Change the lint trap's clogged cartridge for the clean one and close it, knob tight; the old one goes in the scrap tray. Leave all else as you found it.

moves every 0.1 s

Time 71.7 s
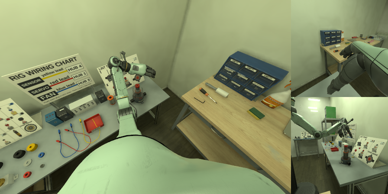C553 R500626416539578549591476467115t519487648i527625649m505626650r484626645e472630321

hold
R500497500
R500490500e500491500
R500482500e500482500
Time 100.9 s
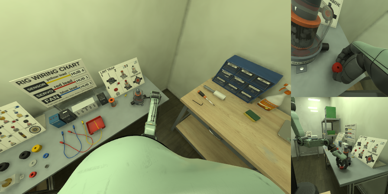C553 R516706405500600500514500599040t519525649i531584650m508583650r487551568e502654290

R499473500501501500500t500490500i500512500m500512500r500499506
R497470498503505505500t500490500i500512500m500511500r500499507
R494472496505509510500t501490500i500511500m500511500r500499506
R490474494506511511500t501489500i500511500m500511500r500499505
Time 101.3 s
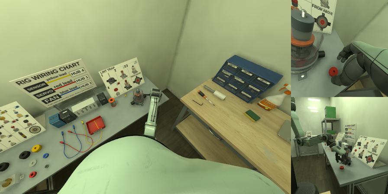C553 R515694404492600505521497598067t519512649i531599650m508598650r487549577e502655288

R486475493506511511500t500489500i500511500m500511500r500499503
R483475493506511512500t500489500i500511500m500511500
R482476493506511512500t500489500i500511500m500511500
R483476493506511512500t500489500i500511500m500511500
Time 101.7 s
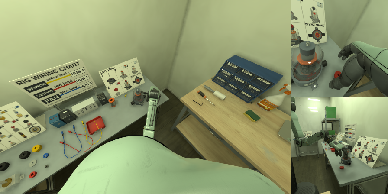C553 R507683402477596517539492592096t519498649i531613650m508613650r487548580e500657281

R483476493506511512500t500489499i500508500m500511500
R483477493506511512500i500505500m500510500
R483477493506510512500i500505499m500506500
R483477492506510512500
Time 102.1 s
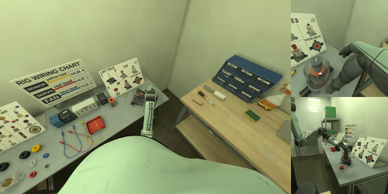C553 R500673400466589530553492584115t519488648i531622650m508624650r487548580e497659275

R483477492506511512500
R485484493506511512500
R487492495507511512500
R491505495506511511500
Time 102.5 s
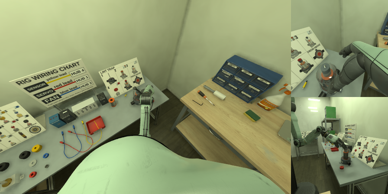C553 R493664397457579545568496573115t519487648i531625649m508625650r487548580e495661268

R494514496506510511500
R497512498504506507500
hold
hold
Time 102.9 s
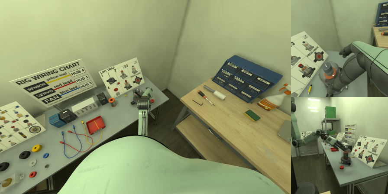C553 R490668396454569555576500564115t519487648i531625649m508625650r487548580e495662262

hold
R493513509
R487524517
R486525517
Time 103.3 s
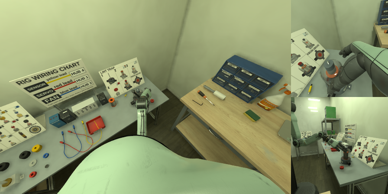C553 R487673400453570555576500565115t519487648i531625649m508626650r487548580e494662264

R488520514
R490518512
R491516511
R494510506
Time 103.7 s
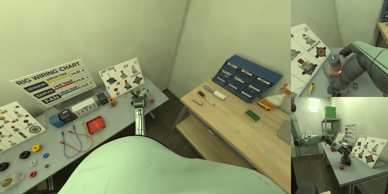C553 R482682406453570555576500565115t519487648i531625649m508626650r487548580e493661268

hold
R500500500
hold
Rt500506501i500498500m500498500
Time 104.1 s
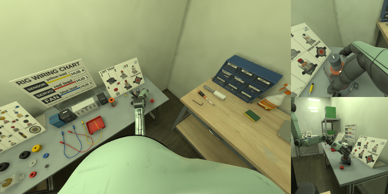C553 R482682406454570555576500565115t519487648i531625649m508626650r487548580e493661268

Rt500509501i500495501m500495500
R500500500500499500500t500511501i500493501m500492500
Rt500511500i500497500m500490500
R500500500500501500500t500510500i500506498m500489500
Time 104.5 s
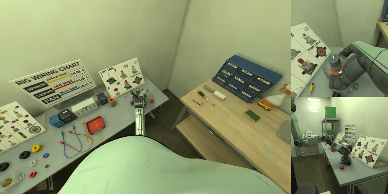C553 R482682406453569555576500565098t519499649i530616652m508616650r487548580e493661268

Rt500499500m500489500
R499500499t500505501i500504499m500501500
Rt501511501i500497501m499500500r500501497
Rt501521501i500495501m500496500r500500496
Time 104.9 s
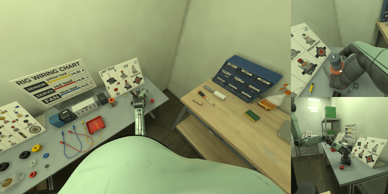C553 R482682406454570555577500564094t519502649i530619651m508612650r487549578e493661268

Rt501519501i500493502
R501498501t501520500i500492501m500492500r500500497
R501487501r500500497
R501473501r500500497
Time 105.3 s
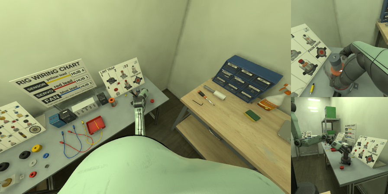C553 R482680406454570555576500564090t519504649i530615652m508612650r487549574e493661268

R501459501i500496501m500491500r500501497
R501450501r500501497
R500445501
R500445500r500501497
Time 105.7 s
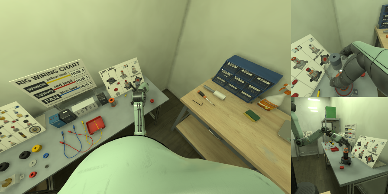C553 R482658406454570555577500564091t519505649i530617651m508612650r487550570e493660274

R499445500
R500449500
R500468500r500502498
R500488501
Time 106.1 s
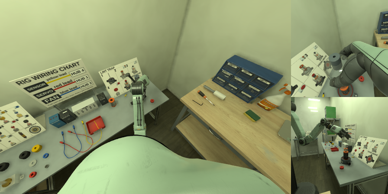C553 R482641406454570555577500564091t519505649i530617651m508612650r487551568e492657284

hold
hold
R512489508500505500500
R525482517500509500500
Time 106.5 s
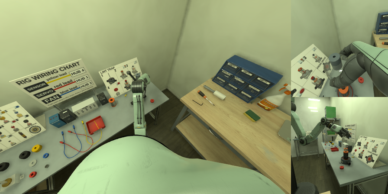C553 R484639408456570556578500562091t519505649i530617651m508612650r487552567e492656287

R534492523500510500500
R538508527500510500500
R540515528501510500500
R540518527501509500500
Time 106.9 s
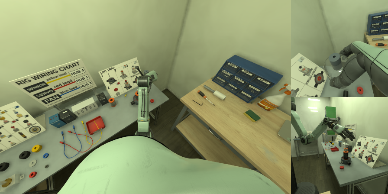C553 R503641421465569563587500549091t519505649i530617651m508612650r487552567e495652294

R537524525500510500500
R533532522500511499500
R526540518501507499500
R520546513
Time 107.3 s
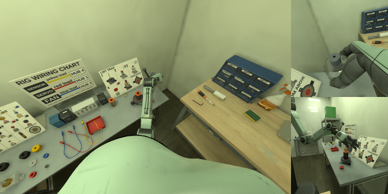C553 R517656430472570566592500539091t519505649i530617651m508612650r487552567e498650298

R512550507
R506552503
R502554500
R499552499500501500500
